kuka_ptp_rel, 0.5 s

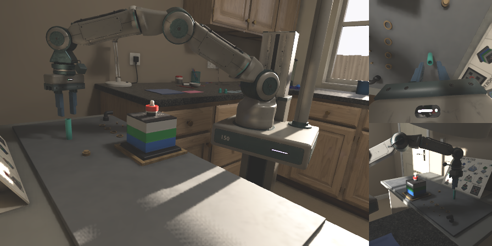R joints 35 58 -20 52 18 73 33, 557 -468 108, 0 0 -100, 99 11 0, 33. Torso joints 476. Camera 965 258 295, -81 -53 -26, -56 83 7

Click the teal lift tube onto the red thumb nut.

PTP_REL {A1 -0.03, A2 1.87, A3 0.45, A4 1.92, A5 0.39, A6 -3.74, A7 -0.42}
